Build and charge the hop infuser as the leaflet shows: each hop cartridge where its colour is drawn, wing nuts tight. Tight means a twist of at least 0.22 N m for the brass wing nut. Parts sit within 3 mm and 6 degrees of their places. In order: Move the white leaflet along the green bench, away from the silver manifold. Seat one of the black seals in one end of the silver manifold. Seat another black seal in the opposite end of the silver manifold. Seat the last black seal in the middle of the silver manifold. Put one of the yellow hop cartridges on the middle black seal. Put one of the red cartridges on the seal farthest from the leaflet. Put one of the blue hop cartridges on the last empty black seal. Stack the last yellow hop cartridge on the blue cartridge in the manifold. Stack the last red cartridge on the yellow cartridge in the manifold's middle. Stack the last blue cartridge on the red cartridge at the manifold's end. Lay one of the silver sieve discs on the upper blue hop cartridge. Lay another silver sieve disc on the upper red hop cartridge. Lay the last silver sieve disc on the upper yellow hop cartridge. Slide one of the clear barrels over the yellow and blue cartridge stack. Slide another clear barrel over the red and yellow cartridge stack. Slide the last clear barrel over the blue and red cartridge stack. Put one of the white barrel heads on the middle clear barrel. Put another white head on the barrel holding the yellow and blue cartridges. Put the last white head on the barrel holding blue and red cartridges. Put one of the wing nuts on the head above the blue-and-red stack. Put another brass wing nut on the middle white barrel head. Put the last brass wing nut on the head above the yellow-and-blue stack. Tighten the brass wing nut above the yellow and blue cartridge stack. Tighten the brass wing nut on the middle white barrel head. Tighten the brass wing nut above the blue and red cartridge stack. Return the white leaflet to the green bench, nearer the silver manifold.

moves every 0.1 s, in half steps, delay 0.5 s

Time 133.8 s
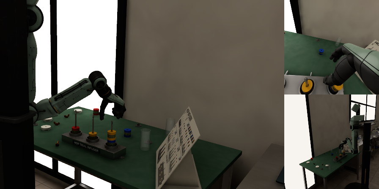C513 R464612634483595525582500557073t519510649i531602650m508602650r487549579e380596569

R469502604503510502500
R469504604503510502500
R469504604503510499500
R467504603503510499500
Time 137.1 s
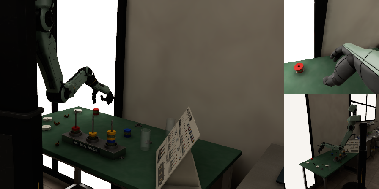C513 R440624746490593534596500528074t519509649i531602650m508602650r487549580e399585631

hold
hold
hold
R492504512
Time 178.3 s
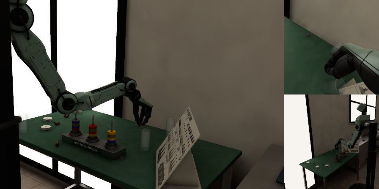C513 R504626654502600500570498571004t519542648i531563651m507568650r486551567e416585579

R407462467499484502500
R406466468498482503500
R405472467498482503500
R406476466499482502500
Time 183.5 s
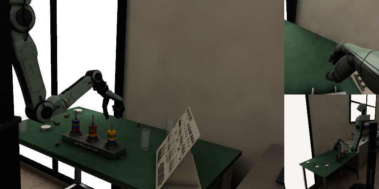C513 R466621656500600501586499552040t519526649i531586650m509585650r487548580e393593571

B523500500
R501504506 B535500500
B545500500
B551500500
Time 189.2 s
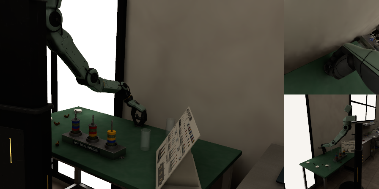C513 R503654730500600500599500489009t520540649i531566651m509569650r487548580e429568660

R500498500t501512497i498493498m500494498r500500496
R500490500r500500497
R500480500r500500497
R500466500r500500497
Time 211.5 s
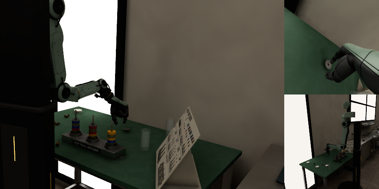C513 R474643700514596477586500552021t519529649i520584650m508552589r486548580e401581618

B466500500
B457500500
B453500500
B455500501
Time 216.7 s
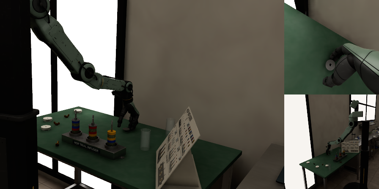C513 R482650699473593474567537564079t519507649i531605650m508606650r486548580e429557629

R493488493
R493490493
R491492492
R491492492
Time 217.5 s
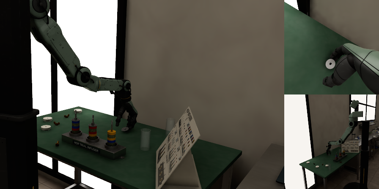C513 R479648697473593474568537564080t519507649i531606650m508606650r486548580e425562624

R482488484
R480492480
R478494479
R478496479
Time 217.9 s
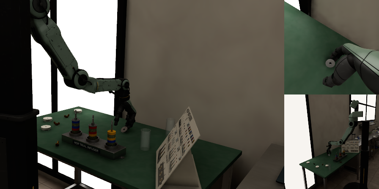C513 R477646695473593474568537564080t519507649i531606650m508606650r486548580e422565621

R478498479
R478500479
R478498479
R485492486
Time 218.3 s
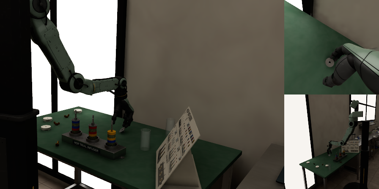C513 R473643691473593475568537564080t519507649i531606650m508606650r486548580e418569616

R491490492
hold
hold
hold
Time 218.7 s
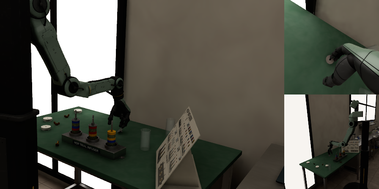C513 R468643686473593474568537564080t519507649i531606650m508606650r486548580e413573611

hold
hold
hold
hold
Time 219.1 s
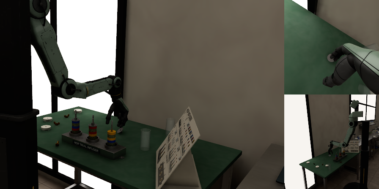C513 R466641684473593474568537564080t519507649i531606650m508606650r486548580e411574608

hold
hold
R504498505500510500500
R508496510500520500500
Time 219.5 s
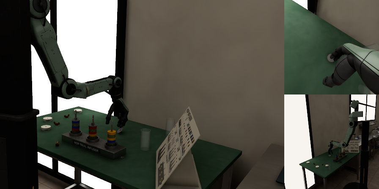C513 R466641684473593474567537564080t519507649i531606650m508606650r486548580e411574608

R514496516500528500500
R518498521500532500500
R522500521500534500500
R524502522500534500500
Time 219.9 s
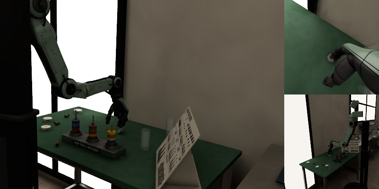C513 R466641684473593474567537564080t519507649i531606650m508606650r486548580e411574609

R520502520501530498500
R516506515501524498500
R509518508
R505526503
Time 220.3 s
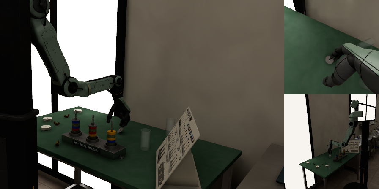C513 R469640687468593480579538549080t519507649i531606650m508606650r486548580e413572612

R501528498
R499524497
R500516500500502500500
R499508502
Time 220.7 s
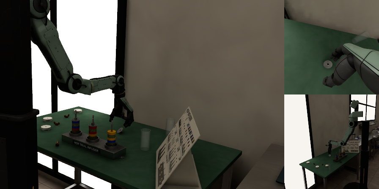C513 R473642692464593488588538530080t519507649i531606650m508606650r486548580e416569617

R500504500
hold
hold
hold
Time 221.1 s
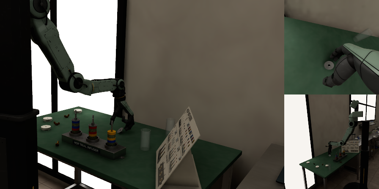C513 R474647692464593488588538529080t519507649i531606650m508606650r486548580e417568618

R491500499501498498500
R485500497
R483502494
R484500495
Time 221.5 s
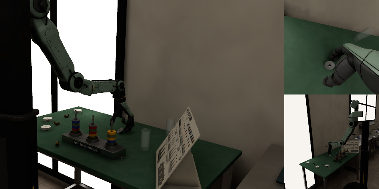C513 R474649692464593489588538528080t519507649i531606650m508606650r486548580e418568619

R486500496
R489496498
R492492497
R492486497
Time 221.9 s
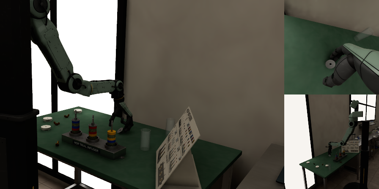C513 R472649692465593489588537529080t519507649i531606650m508606650r486548580e416569617

R491484496
R491484496
R492492497
hold
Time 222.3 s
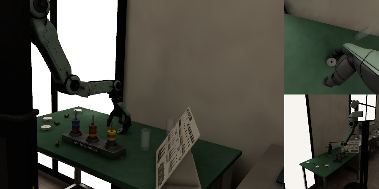C513 R469648691465593489588537529080t519507649i531606650m508606650r486548580e414570615

R500500500
hold
hold
R506498502
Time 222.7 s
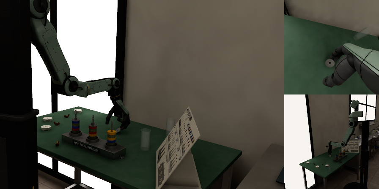C513 R467645690465593489588536529080t519507649i531606650m508606650r486548580e412572614

R514498504
R520498506
R521496504
R514496504
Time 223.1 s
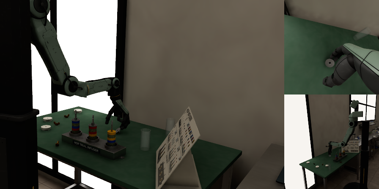C513 R467645690465593489588537529080t519507649i531606650m508606650r486548580e412572614

hold
hold
R498500499
hold
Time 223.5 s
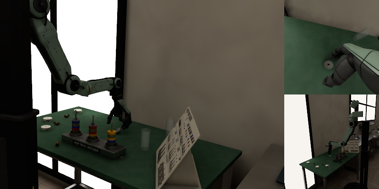C513 R470644691465593489588537529080t519507649i531606650m508606650r486548580e414571615

hold
R506500502498502503500t500502500i500497500m500496500
R509500504498502506500t500506500i500494500m500493500
R514502504497502508500t500509500i500491500m500490500
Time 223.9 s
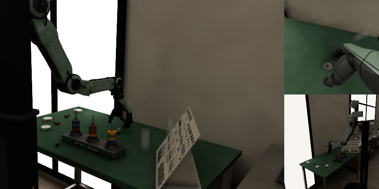C513 R471644691465593489588537529080t519507649i531606650m508606650r486548580e415570616

R517502504496504509500t500511500i500490500m500489500
R516504505498504511500t500510500i500489500m500489500
R514504504499504509500t500510500i500489500m500489500
R514506504497504508500t500509500i500489500m500489500
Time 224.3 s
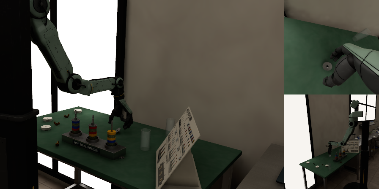C513 R472644691463592488588539528078t519507649i531605650m508604650r486548580e416569617

R514506504497502508500t500509500i500489500m500489500
R512506503498502506500t500510500i500489500m500489500
R509508504498502506500t500511500i500494500m500495500
R508508503500502504500t500505500i500494500m500496500
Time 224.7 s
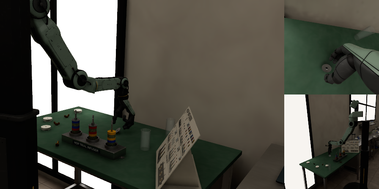C513 R475645692455589488585546525049t519521649i531590650m508589650r486548580e423564622

R506506502498502503500t500505500
R504504500498502503500t500503499i500497499
R504502500t501511497i499494498m500495498r500500497
R504502500t500502500i500499500m500499500r500500499
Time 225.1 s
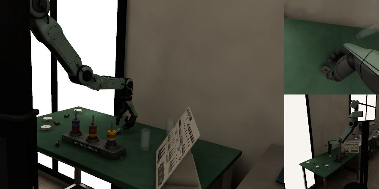C513 R477646693451586487583551523027t520531649i531578650m508577650r486548580e427560626

Ri500501500r500500501
Rr500500502
Rr500500501
hold
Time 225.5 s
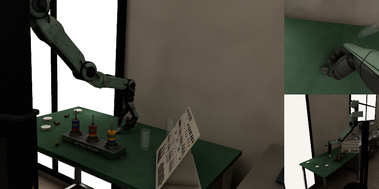C513 R478648694448584486581554521017t520538649i531573650m508574650r486548580e431555629

Ri500500501
R497500501
R492506497
R488512497
R485514497
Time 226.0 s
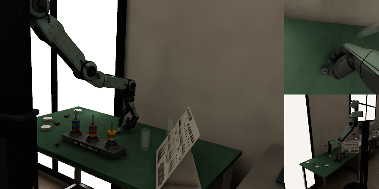C513 R479648694448584487582554521015t520539649i530573649m508573650r486548580e432555629

R485514497
R488512497
R492508497
R496504500
hold
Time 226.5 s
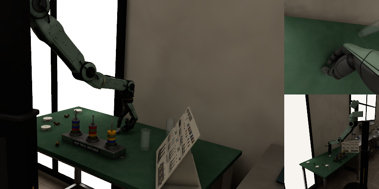C513 R477650693448584487582554521015t520539649i530573650m508573650r486548580e431556629

hold
hold
Rt500505500i500495500m500497500
Rt500506500i500494500m500495500
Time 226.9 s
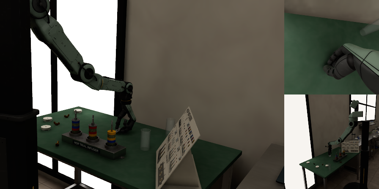C513 R475652693448584487582554521015t520539649i530573650m508573650r486548580e429557628

Rt500506500i500493500
Rt500506500i500493500m500495500
Rt500505500i500494500m500495500
Rt500501499i500497499m500495500
Rt500503499i500496499m500499500
Rt500509497i499495498m500499498r500500499
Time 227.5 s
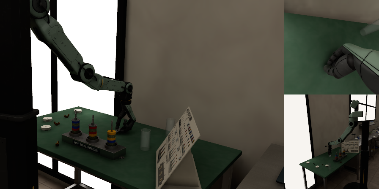C513 R475652693448584487582554521009t520542649i531570651m508571650r486548580e429557628

Rt501514496i499494498m500497498r500500496
Rm500496498
Rt501510497r500500496
Rr500500497
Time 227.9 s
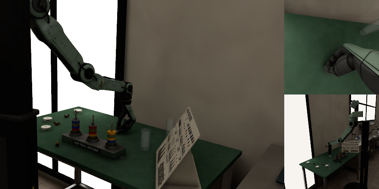C513 R475652693448584487582554521001t520545650i531564651m508566650r486548580e429557628

Rr500500497
Rr500501497
Rr500501497
R500498500
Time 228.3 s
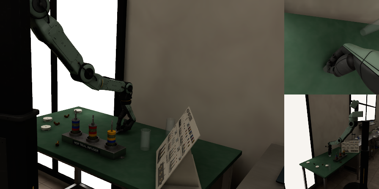C513 R474652693448584487582554521000t519546649i531563650m508566650r486548577e429557628

R500496500t502510497r500501497
R500494500
R500490500
R500486500r500501498
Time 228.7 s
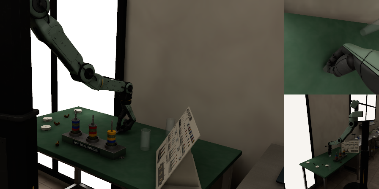C513 R475652693448584487582554521000t519546649i531563650m508566650r486549573e429557628

R500486500
R500488500
hold
R500498500
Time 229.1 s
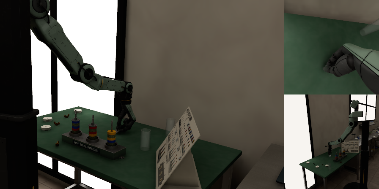C513 R475651693448584487582554521000t520546649i531563650m508566650r486550569e429558628

hold
hold
hold
R496498500502500497500
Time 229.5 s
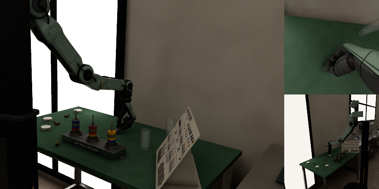C513 R475648693448584487582554521000t520546649i531563650m508566650r486551568e428559627

R492496502503500492500
R483496504504500483500
R476494504506502475500
R469494504508502469500
R468492506510500466500t502512496m499494497r500501500
R468494506510500466500t502513496i498494498
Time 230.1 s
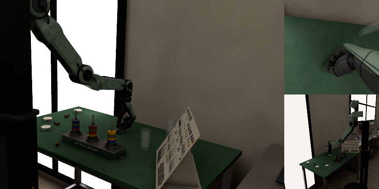C513 R474648693449585487582553521000t520546649i531563650m508566650r486551568e427560626

R468498506508500465500
R468498506508500465500
R468498506510500466500
R468500506510500466500
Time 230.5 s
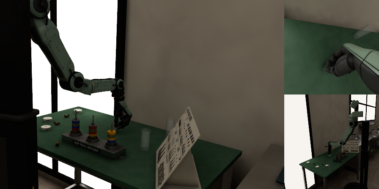C513 R470647694464593491590537522000t520546649i531563650m508566650r486551568e415569618

R468502506508502465500
R468504506508502465500
R467504507508500465500
R468506506508500465500
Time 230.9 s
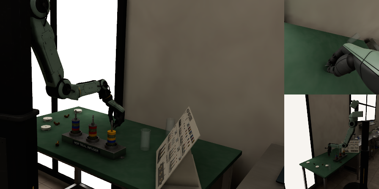C513 R465646695491600498597510524000t520547649i531563651m508566650r486552567e402576609

R470506507510500466500
R468508506509500468500t502512496
R470508507507500467500t502509497i499495498m500496498
R472508506509500468500t502511497m500495498
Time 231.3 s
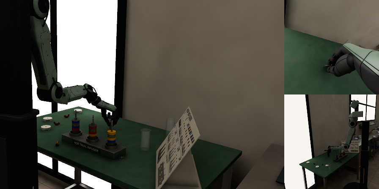C513 R459646697517598505596482523000t520547649i531563651m508566650r486552567e394579603

R475508505508500472500t502510497m500496498
R483506504505500482500
R491502503502500489500
R497502501500500496500
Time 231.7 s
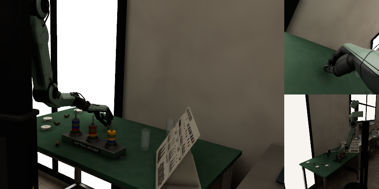C513 R453647699543590511587456521000t520547649i531563651m508566650r486552567e390579602

hold
R500500500
hold
hold
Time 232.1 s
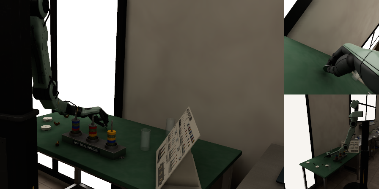C513 R448648700560578516576438518000t520546649i531563650m508566650r486552567e387577608

R500504500
R500508500
R500506500
R500504500
hold
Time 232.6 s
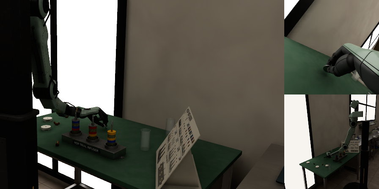C513 R448648700562577516575436518000t520546649i531563650m508566650r486552567e387577609

hold
hold
Rt501505499i499497499m500498499
R497500498t501500500i500499500m500499500
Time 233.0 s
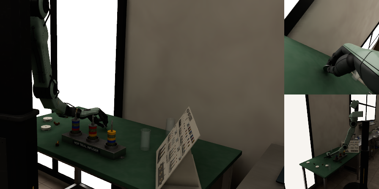C513 R448649700562577516575436518000t520546649i531563650m508566650r486552567e387577611

R489500498t500499500i500501500m500501500
R483500496
R477500495t500500499i500502500m500502500
R475498494t500499500m500502500
R474496493t500495500i500505500m500505500r500500501
